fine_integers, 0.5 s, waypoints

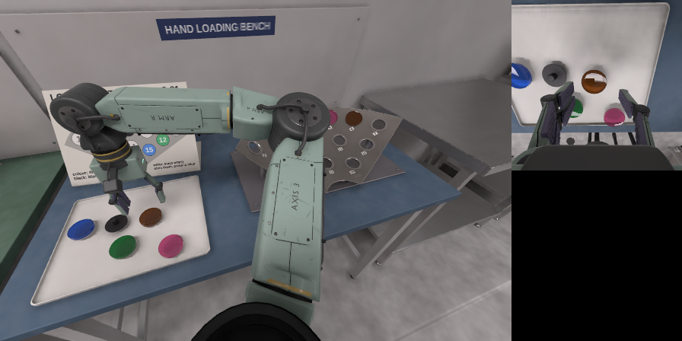R 556 287 943, 0 0 -100, 30 -96 0, 74. Base. Head 0 42. Camera 239 1 1336, 74 0 -67, 0 -100 0
55646,28689,94261,31015,4703,34,7418,0,0,0,18,7384

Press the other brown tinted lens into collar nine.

55845,29289,93461,31123,4717,93,7418,-53,-9,-3,25,7383
